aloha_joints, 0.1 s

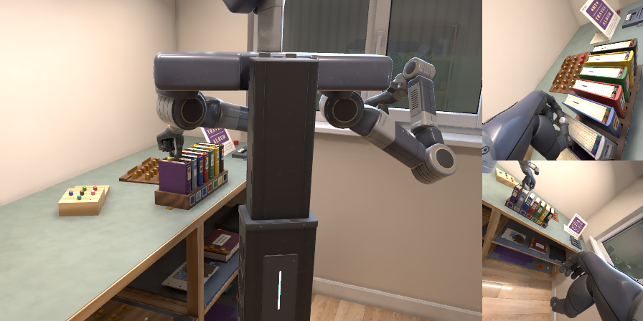R joints 99 63 -42 107 99 -104 -37, 323 -416 290, 14 0 -99, 78 62 11, 50, tips 15 14 124, 21 79 125, 4 79 125, -13 80 122, -27 82 109. L joints -61 76 92 115 -56 -61 -32, 485 231 155, 4 -1 -100, -90 -43 -3, 2, tips 19 -34 106, 19 -58 108, 7 -45 63, -10 -43 56, -22 -41 51. Torso joints 632. Base. Camera -1059 224 590, 95 -14 -28, -14 -99 2
[-1.057, 1.331, 1.599, 2.003, -0.972, -1.069, -0.566, 0.03, 0.019, -0.034, 0.106, 0.019, -0.058, 0.108, 0.007, -0.045, 0.063, -0.010, -0.043, 0.056, -0.022, -0.041, 0.051, 1.727, 1.096, -0.739, 1.863, 1.729, -1.824, -0.642, 0.52, 0.015, 0.014, 0.124, 0.021, 0.079, 0.125, 0.004, 0.079, 0.125, -0.013, 0.080, 0.122, -0.027, 0.082, 0.109, 0.632, 0.000, 0.000, 0.000]

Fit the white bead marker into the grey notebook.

[-1.059, 1.329, 1.605, 2.001, -0.968, -1.063, -0.566, 0.00, 0.019, -0.035, 0.105, 0.019, -0.056, 0.107, 0.007, -0.045, 0.063, -0.011, -0.043, 0.056, -0.021, -0.041, 0.051, 1.726, 1.097, -0.738, 1.863, 1.730, -1.824, -0.642, 0.52, 0.015, 0.014, 0.124, 0.021, 0.080, 0.125, 0.004, 0.079, 0.125, -0.013, 0.080, 0.122, -0.027, 0.082, 0.109, 0.631, 0.000, 0.000, 0.000]
